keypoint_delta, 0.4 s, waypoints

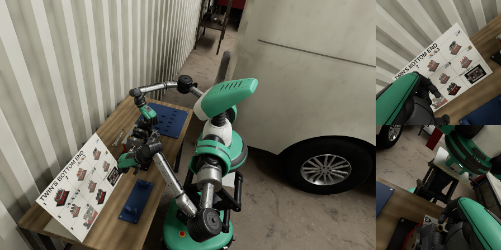R -100 934 1103, 0 100 0, 90 0 -44, 8, tips 18 31 107, 18 63 108, 6 44 74, -10 41 66, -21 39 60. L -141 830 645, 0 100 -1, 97 0 -24, 22, tips 15 -21 124, 15 -72 125, 6 -43 74, -10 -40 66, -21 -39 60. Base. Camera 1112, 9 63 77, 99 -14 0

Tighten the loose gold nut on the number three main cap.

R500499500507500501494500499t500502500i501493499m500500499r500500499l500500500 L500500500505499500496499502t500500500i500499500m500500499r500500500l500500500 B500500500
